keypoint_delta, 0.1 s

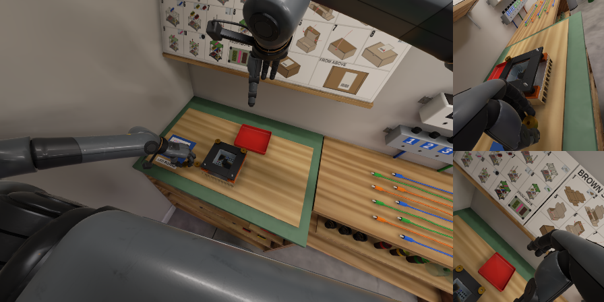R 77 260 377, 0 100 0, 27 0 96, 96, tips 17 -13 122, 29 106 123, 6 107 125, -18 107 121. L -182 626 354, -1 100 -1, -97 -1 -26, 19, tips 17 -29 123, 25 -64 124, 6 -65 124, -13 -42 57. Base. Head 16 56. Camera 713, 0 83 56, 100 0 0

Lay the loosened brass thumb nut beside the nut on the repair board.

R499500500 L486527500516501510488500488t501491498i500504499m500505499r500501500 B500500500 E500500
